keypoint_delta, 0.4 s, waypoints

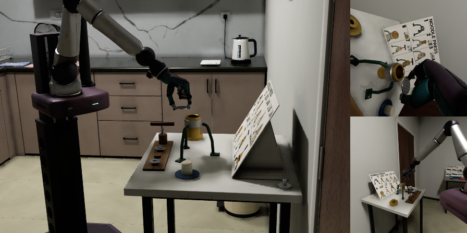R 14 426 1624, 14 86 -48, 97 -1 25, 24, tips 15 19 124, 15 72 125, 6 43 69, -10 41 61, -22 40 55. Base. Camera 630, -1 28 96, 100 3 0

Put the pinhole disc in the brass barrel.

R541526515517499504489499498t500505499i500495499m500500500r500500500l500500500
